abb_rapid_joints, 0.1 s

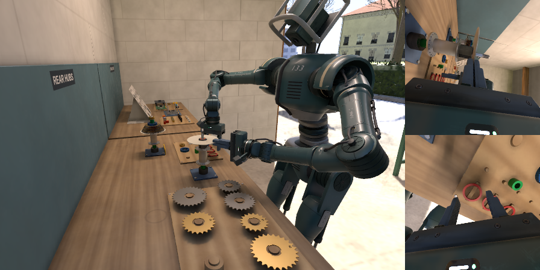R joints 86 47 -108 116 78 -72 26, 384 -181 49, 1 0 -100, 71 -71 0, 55. L joints 50 51 -93 122 -65 -32 27, 430 28 148, 67 -74 0, 0 -1 100, 1. Torso joints 465. Base. Camera 682 866 453, -22 -93 -30, -97 24 -2
T_ROB_R: MoveAbsJ [86.4,47.5,-108.5,116.4,77.7,-72.1,26.1], vmax, fine, tool0;
T_ROB_R: g_MoveTo 54.8;
T_ROB_L: MoveAbsJ [50.1,51.3,-93.4,122.0,-64.6,-32.1,27.5], vmax, fine, tool0;
T_ROB_L: g_MoveTo 1.1;
Set_torso [465.1];
Set_base [0.0,0.0,0.0];

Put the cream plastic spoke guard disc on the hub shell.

T_ROB_L: MoveAbsJ [49.9,51.3,-93.4,121.8,-64.9,-32.1,27.5], vmax, fine, tool0;
T_ROB_L: g_MoveTo 0.4;
